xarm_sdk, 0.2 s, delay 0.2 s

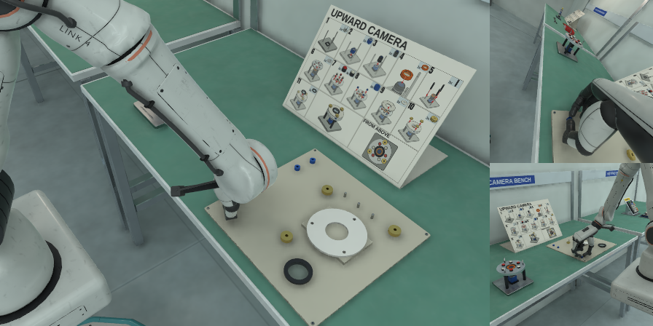R 492 -55 4, 5 6 -100, 56 82 8, 0, tips 24 51 155, 26 79 157, 9 62 98, -14 58 87, -30 57 78. Camera 101 -565 720, 48 56 -68, 76 -65 0
arm.set_servo_cartesian([492.5, -55.0, 4.2, 175.4, 0.2, 145.6])
arm.set_gripper_position(0)
arm.move_thumb(24.2, 50.7, 154.9)
arm.move_index(26.3, 78.9, 157.1)
arm.move_middle(9.0, 61.8, 98.0)
arm.move_ring(-14.0, 58.0, 86.7)
arm.move_little(-30.4, 56.8, 78.4)

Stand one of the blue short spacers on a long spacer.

arm.set_servo_cartesian([498.5, -40.5, 32.3, 175.3, 0.2, 146.3])
arm.move_thumb(24.3, 53.7, 153.8)
arm.move_index(25.8, 77.1, 156.8)
arm.move_middle(9.0, 61.7, 97.8)
arm.move_ring(-14.1, 58.3, 86.0)
arm.move_little(-29.7, 56.8, 78.4)
